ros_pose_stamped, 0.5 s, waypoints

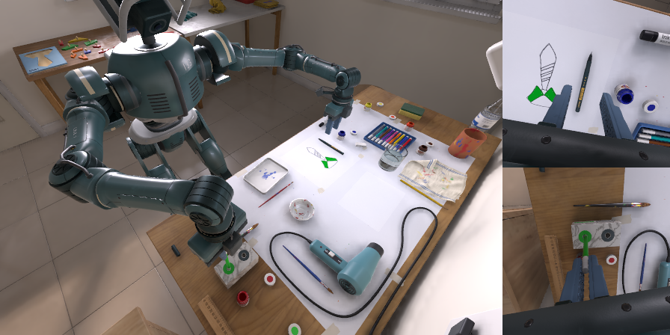R 603 -178 172, 0 2 -100, -16 99 2, 8. L 463 457 88, 1 0 -100, 1 100 0, 40. Base. Camera 788 -262 674, -50 44 -75, 66 75 0
right_pose: {position: {x: 0.6029, y: -0.1777, z: 0.1720}, orientation: {x: -0.083, y: 0.997, z: 0.012, w: 0.002}}
right_gripper: {position: 0.0082}
left_pose: {position: {x: 0.4626, y: 0.4568, z: 0.0879}, orientation: {x: 0.007, y: 1.000, z: -0.002, w: 0.005}}
left_gripper: {position: 0.0403}
base: {forward: 0.0000, left: 0.0000, turn_left: 0.000}

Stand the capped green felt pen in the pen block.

right_pose: {position: {x: 0.6028, y: -0.1772, z: 0.1700}, orientation: {x: -0.083, y: 0.997, z: 0.011, w: 0.002}}
right_gripper: {position: 0.0002}
left_pose: {position: {x: 0.4629, y: 0.4566, z: 0.0876}, orientation: {x: 0.008, y: 1.000, z: -0.006, w: 0.006}}
base: {forward: 0.0005, left: -0.0007, turn_left: -0.001}
